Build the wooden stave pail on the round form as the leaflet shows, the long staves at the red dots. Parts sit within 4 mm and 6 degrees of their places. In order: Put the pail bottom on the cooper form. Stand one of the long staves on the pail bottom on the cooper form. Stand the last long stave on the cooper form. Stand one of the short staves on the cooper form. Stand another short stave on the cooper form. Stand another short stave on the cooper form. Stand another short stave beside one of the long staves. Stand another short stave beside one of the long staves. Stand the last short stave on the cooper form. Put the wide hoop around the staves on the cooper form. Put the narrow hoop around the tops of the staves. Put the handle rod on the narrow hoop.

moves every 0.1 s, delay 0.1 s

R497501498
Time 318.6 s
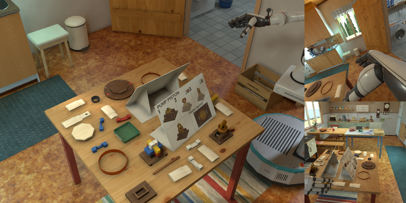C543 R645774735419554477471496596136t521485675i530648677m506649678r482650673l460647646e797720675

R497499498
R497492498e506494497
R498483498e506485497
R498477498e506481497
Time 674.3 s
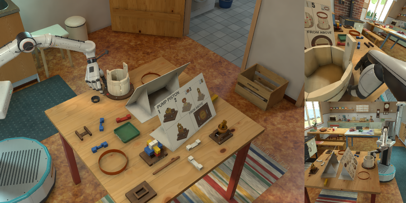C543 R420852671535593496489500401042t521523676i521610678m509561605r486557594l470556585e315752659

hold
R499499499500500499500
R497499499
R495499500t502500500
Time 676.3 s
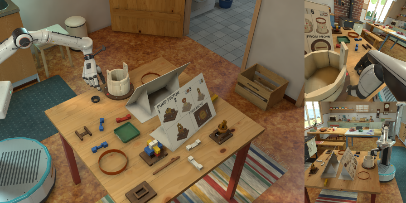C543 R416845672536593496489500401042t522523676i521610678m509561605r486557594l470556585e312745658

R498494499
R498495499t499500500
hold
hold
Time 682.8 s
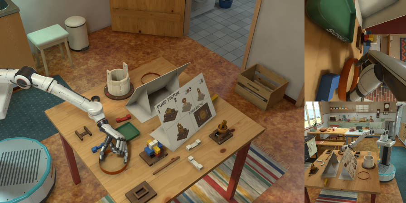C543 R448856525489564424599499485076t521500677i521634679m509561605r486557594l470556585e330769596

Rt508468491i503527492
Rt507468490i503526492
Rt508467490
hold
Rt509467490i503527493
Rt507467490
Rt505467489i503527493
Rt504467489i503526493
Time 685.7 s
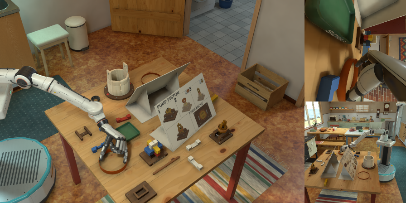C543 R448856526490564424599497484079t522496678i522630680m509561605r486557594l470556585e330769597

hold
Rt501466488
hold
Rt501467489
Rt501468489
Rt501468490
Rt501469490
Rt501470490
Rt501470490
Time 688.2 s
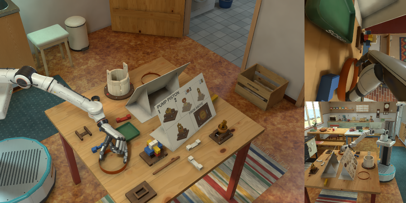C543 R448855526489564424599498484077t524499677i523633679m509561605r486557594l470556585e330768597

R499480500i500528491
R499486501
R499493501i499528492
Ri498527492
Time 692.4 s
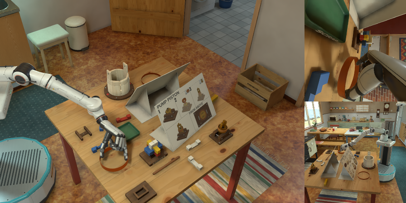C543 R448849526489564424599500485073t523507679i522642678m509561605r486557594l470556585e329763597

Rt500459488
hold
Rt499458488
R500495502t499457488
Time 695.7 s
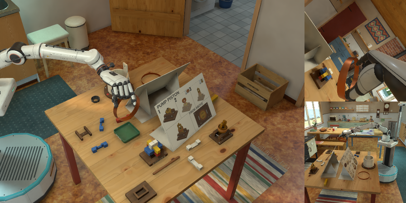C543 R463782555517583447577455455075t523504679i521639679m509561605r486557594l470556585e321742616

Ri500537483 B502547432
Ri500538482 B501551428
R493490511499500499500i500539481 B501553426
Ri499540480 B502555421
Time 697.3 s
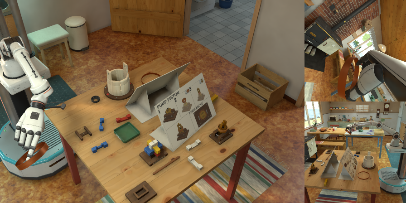C543 R363781478472583452517455412074t522505678i521640679m509561605r486557594l470556585e311736627

B501513482
B500506492
Rt500460488
hold
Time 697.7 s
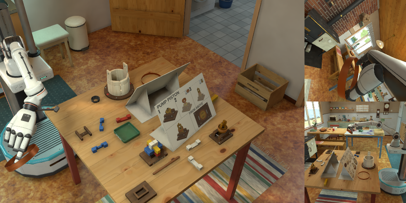C543 R355781477469583454512456411074t523505678i522640679m509561605r486557594l470556585e311736628

Rt500460489
Ri500542478
Rt501460489
R497500504i499542478
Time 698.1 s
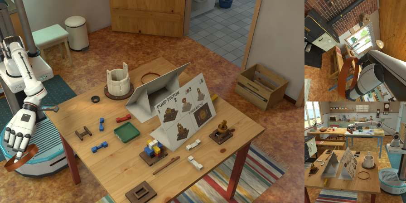C543 R354781476469583454512456411074t522506679i522641679m509561605r486557594l470556585e311736628

hold
hold
hold
Rt500459488
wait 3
Rt500458488i500541479
hold
hold
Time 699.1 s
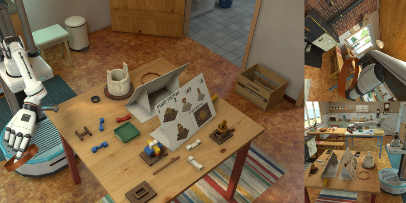C543 R354781477469583454512456411074t522506679i521641679m509561605r486557594l470556585e311736628

R501499511501502497500i501542478
R506498519502505494500
R512495531503509491500t501458487
R517495543505513487500
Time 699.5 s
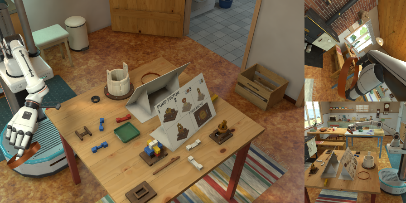C543 R357781481472586457505457410074t522506679i522641679m509561605r486557594l470556585e312734630

R522494555507516484500
R524495562509518482500
R524496565510519483500
R522498565511520484500
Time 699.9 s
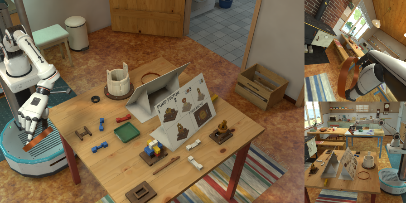C543 R368779505487595471473468409074t523506678i522641679m509561605r486557594l470556585e314726639

R521500567512521484500
R519501568513521485500t500458488i500542478
R518501567513521486500
R517502567514521487500
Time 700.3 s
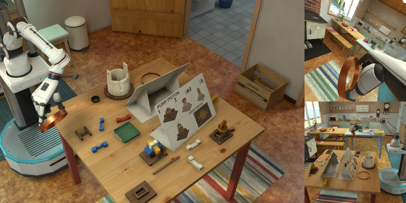C543 R379779535505599487441493420074t522506678i522641679m509561605r486557594l470556585e316719649

R517503568515522487500i500542478
R517504568516522488500t501459488
R517504567517522489500
R518504566518522490500
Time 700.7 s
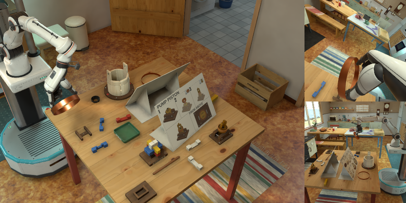C543 R388780564524597502419521445074t522506679i521641679m509561605r486557594l470556585e317715656

R519504566519522491500
R521504567520521492500
R522504566521520493500
R524504566522520494500
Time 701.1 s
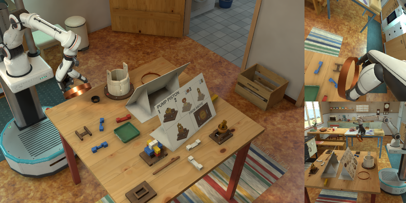C543 R399781593540590516411543483074t522506679i521641679m509561605r486557594l470556585e317714660

R525504565523519495500t501459489
R526504564523518497500
R527505563523517498500
R529507565523516499500t501459488
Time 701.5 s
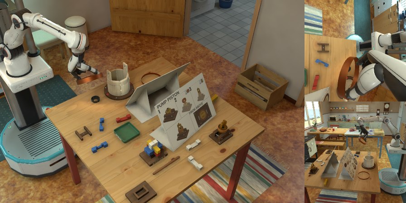C543 R413782622552580529415547524074t522507679i522641678m509561605r486557594l470556585e320714662

R530509563523515501500t501458487
R530511562523514503500
R530515562522514504500t499456487
R529518561521514505500
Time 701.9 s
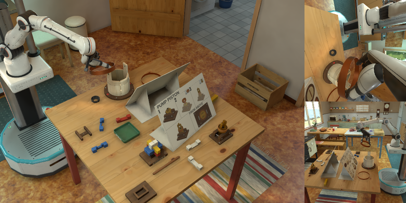C543 R427786649557572540423530556073t523507679i522642678m509561605r486557594l470556585e325718663

R527521557519513505500
R524524552517512506500t500456487
R519524543514509505500
R513522531510507503500
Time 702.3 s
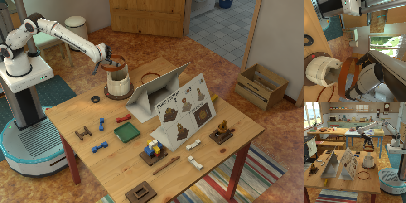C543 R440796673558567547433505574074t522507679i522641678m509561605r486557594l470556585e333723666

R506516518506504501500t500455486
R501510508503502500500
R499505503
hold
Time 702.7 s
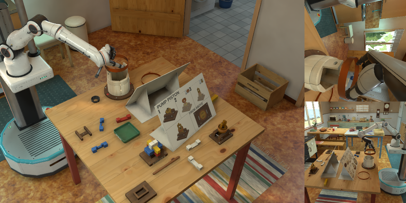C543 R443802680558565549437498578074t522507679i522641678m509561605r486557594l470556585e336726667

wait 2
Rt500454485
hold
Rt500454485
Rt501454485
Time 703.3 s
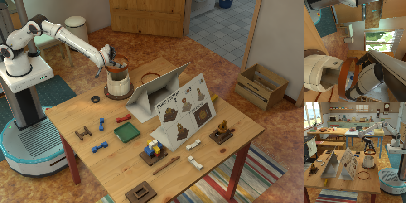C543 R443802680559565549437498578074t522507679i522641679m509561605r486557594l470556585e336726667

hold
Rt501453485
Rt501454486
Rt499454485
Rt500454485
hold
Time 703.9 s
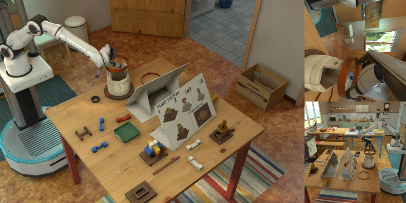C543 R443802680559565549437498578074t523506680i522641679m509561605r486557594l470556585e336726667

Rt501454485
Rt500454485
hold
Rt500454485
hold
Rt501454485
hold
Rt498454485
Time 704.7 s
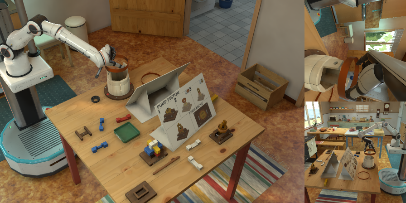C543 R443802680559565549437498578074t524506679i522641679m509561605r486557594l470556585e336726667

Rt500454486
Rt497454485
Rt501454485
Rt500454484
Rt501453484i499541478
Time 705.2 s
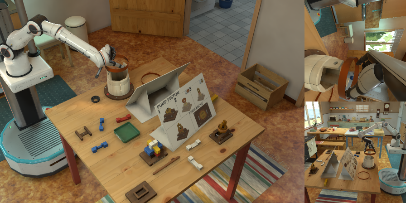C543 R443802680559565549437498578074t522506680i522641679m509561605r486557594l470556585e336726667

Rt501453485
Rt497454485
R498499500t501453485
R498500498t500453484
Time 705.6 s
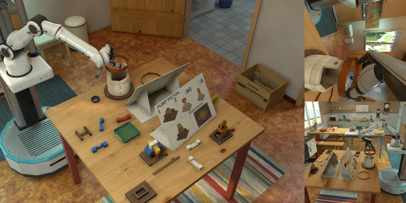C543 R443802680559565549437498578074t522506680i521641679m509561605r486557594l470556585e336726667

R498501496498500499500
R498501494497500499500
R498503495497500499500t501452484
R498509496
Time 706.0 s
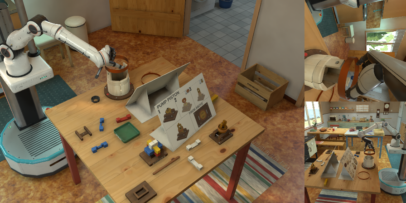C543 R444802678559565548437500578074t522506680i521641678m509561605r486557594l470556585e336726666

R497513498499500500500t500452484i500542479
R497516500t500452483
R498518501
R498521501t499453483i500543479
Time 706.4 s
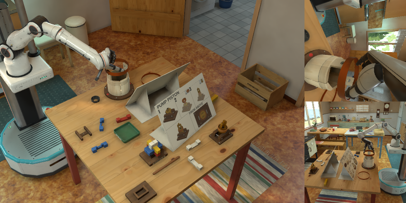C543 R444807677559566546437501578074t523505680i521639679m509561605r486557594l470556585e337728666

R497522501t501453484
R497522500i500542480
R498518500t499454483i499543480
R498513500t497452482i499541482
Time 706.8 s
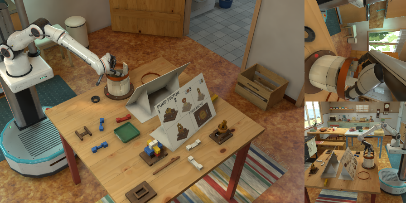C543 R444817677559566546437501578075t525504680i523638677m509561605r486557594l470556585e339731665

R498508501t497451482i499540484
R497505501t498451482i498538485
R497504501t499451481i498537485
Rt499451480i499537485
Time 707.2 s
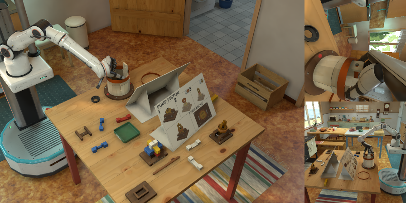C543 R444822677559566546437501578076t523502679i522636678m509561605r486557594l470556585e340733664

Ri499537486
Rt498476492i498516497
Rt499491497i499507499
R499500500t499495498i499505500
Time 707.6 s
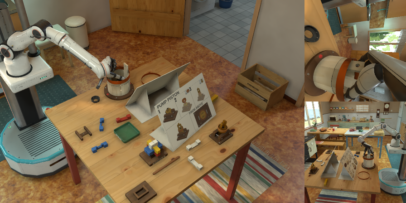C543 R443823677559566546437501578078t522497679i522631678m509561605r486557594l470556585e341733664

Rt499496498i500504499
Rt499498498
Rt499499498
Rt499499499i500499500l500500499
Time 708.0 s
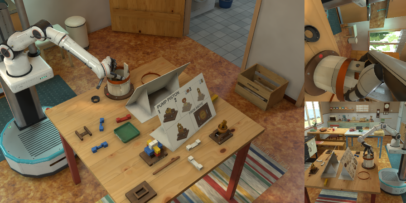C543 R444823677559566546437501578077t522499678i522632679m509561605r486557594l470556585e341733664

Ri500502500
Ri500501500
hold
hold
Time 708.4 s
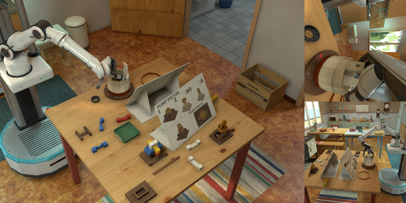C543 R444823677559566546437501578079t522498677i522635678m509561605r486557594l470556584e341733664

hold
hold
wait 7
R497501501
hold
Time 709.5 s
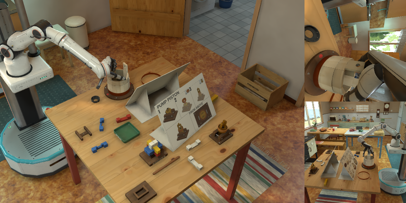C543 R444823677559566546437501578079t522498677i521635678m509561605r486557594l470556584e341733664

hold
R498500501
hold
R498499501t500502500i500497500
R498493501t500505500i500495500
R498485501
R498475501t500504500i500495500
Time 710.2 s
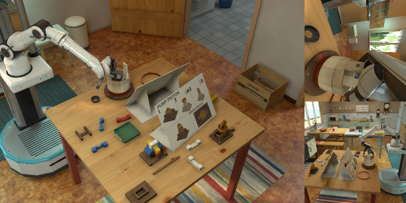C543 R443822677559566546437501578076t522500677i522632678m509561605r486557594l470556584e340732664

R498469501t499500500i500499500
R498473501t500507501i500492501m500500498r500500498l501500499
R499481501t500502500i500499500m499500500r500499500l501500500
R499491501t500504500i500496500r500500499
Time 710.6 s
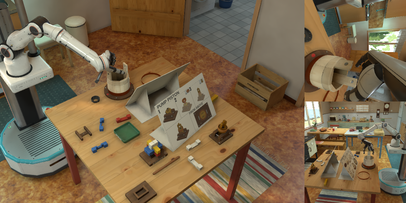C543 R443810677559566546437502578069t521504677i522627678m509562605r486557593l470556584e337728666

Rt500510500i500490500m500500497r500501497l500500497
Rt499500500i500499500m500500501r500500501l500500501
Rt500497500i500505500
Rt500494499
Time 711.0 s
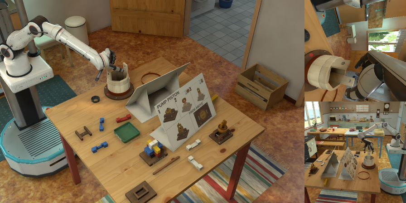C543 R443808677559566546437502578057t522512677i522619679m509561603r486557591l470556582e337727666

R498499501t500501499i500500499
R499495504498498498500t500502500i500496500m500500499r500500499l500500499
R500489507496494495500t500513500i500486500m500500496r500501497l500500497
R502481513493489492500t500504500i500497500m500501500r500501500l501500500
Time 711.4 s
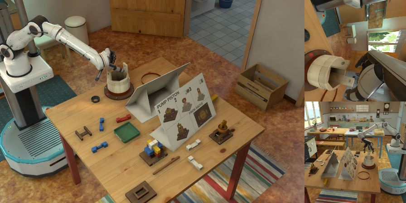C543 R444807677559566546436503577063t521509676i522624678m508561606r486557594l470555585e337727666

R503475517490485489500t500499500i500503500m500500501r500500501l501500501
R505471519487482486500
R505472518485480484500
R505476515484478484500
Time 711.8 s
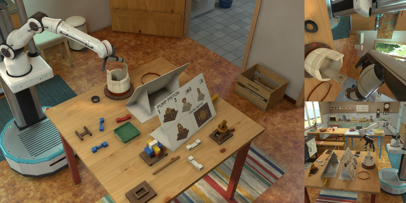C543 R446797684560563550424525560060t521511677i522622678m508562605r486557594l470555584e336724672

R506479512484477485500
R506484508484477486500
R507489506484478486500
R508492504483477487500
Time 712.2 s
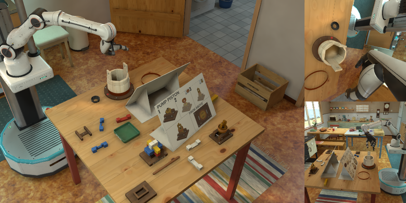C543 R449787689556562555419554522061t521510677i522623678m508562605r486557594l470555585e336722678

R508495501483477487500
R509499500484477488500
R510500499483476489500
R511502499483476490500
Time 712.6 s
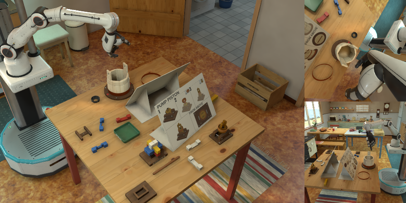C543 R453784690548566558431569478061t521510677i522623678m508562605r486557594l470555585e338723683

R512503500483476491500
R512505500483476492500
R512506501483475493500
R513507502483475494500
